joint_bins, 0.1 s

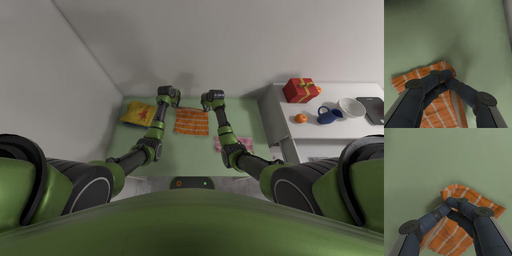R joints -10 19 79 16 -60 156, 636 -98 881, 0 0 -100, -86 -52 0, 0, tips 0 -6 145, 12 5 147, -12 4 147. L joints -8 23 74 16 -59 154, 664 116 884, 0 0 -100, 87 -49 0, 0, tips 0 4 144, 12 -2 147, -12 -4 147. Torso joints 699. Base. Head 0 64. Camera 97 0 1683, 43 0 -90, 0 -100 0

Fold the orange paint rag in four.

128 124 133 128 127 129 1 128 128 128 128 128 128 128 128 128 127 122 137 127 125 130 0 128 128 128 128 128 128 128 128 128 128 128 128 128 128 128
